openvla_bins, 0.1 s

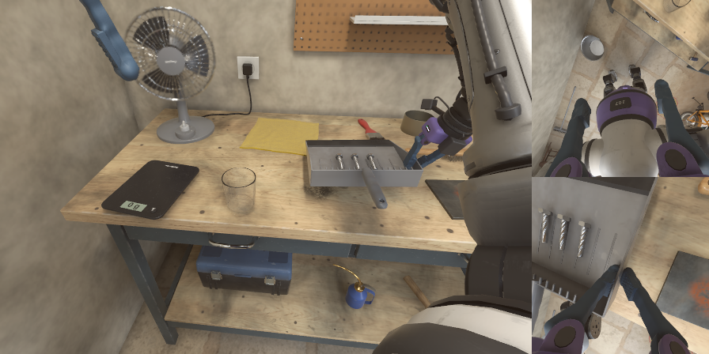R 351 -30 648, -26 59 77, 97 20 17, 3. L -166 -75 202, 0 80 60, 78 -38 51, 100. Camera 469, 0 -80 -60

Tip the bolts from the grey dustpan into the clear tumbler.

127 114 124 129 121 114 1 128 128 128 128 128 128 255
